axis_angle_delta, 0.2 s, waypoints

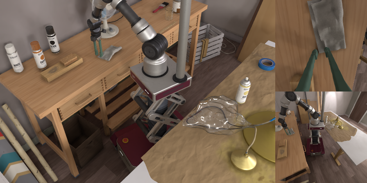R 229 -464 887, 0 0 -100, -46 89 0, 25. Camera 789 1157 2111, -34 -64 -69, -87 50 -3

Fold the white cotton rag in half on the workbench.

position: 0.0 0.0 -0.5; rotation: -0.88 -0.46 0.11 0.1
